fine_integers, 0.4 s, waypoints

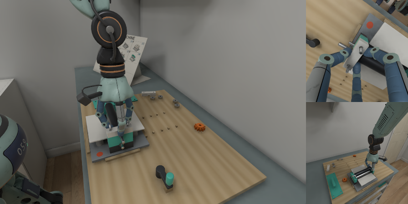R 377 -135 949, -1 -11 -99, -1 99 -11, 28, tips 0 -20 150, 19 11 147, -20 11 147. Base. Camera 308 -504 1237, 37 79 -49, 91 -41 3
37696,-13479,94927,91,-31250,1683,2774,0,-2045,15041,1939,1129,14714,-2005,1069,14687,0,0,0

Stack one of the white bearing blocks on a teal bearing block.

37750,-13438,95007,100,-31258,1659,2845,0,-2134,15002,1989,1125,14614,-2116,1113,14631,20,-2,0
